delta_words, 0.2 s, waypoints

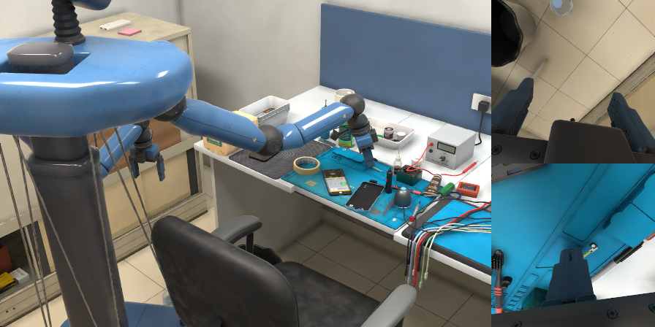R 376 995 1756, 29 96 -1, 1 0 100, 2. L -404 1090 1894, 4 100 2, -95 3 31, 94. Base. Camera 1774, -2 49 87, 100 4 0

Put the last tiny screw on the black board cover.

R left 21 near 30 tipleft 1 close 2 L right 0 B500500500
